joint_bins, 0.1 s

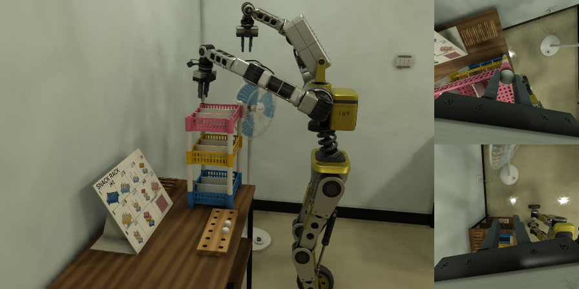R joints 160 28 -139 63 -50 115 -87, 409 -316 642, 4 -20 -98, -98 -19 0, 27. L joints 116 -3 -103 34 -65 95 5, 578 17 461, 13 -8 -99, -52 -85 0, 26. Torso joints 471. Base. Camera 168 1943 867, 17 -93 -32, -98 -17 -1

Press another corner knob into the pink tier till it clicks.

128 128 128 128 128 128 128 63 126 128 128 128 128 127 128 0 128 128 128 128
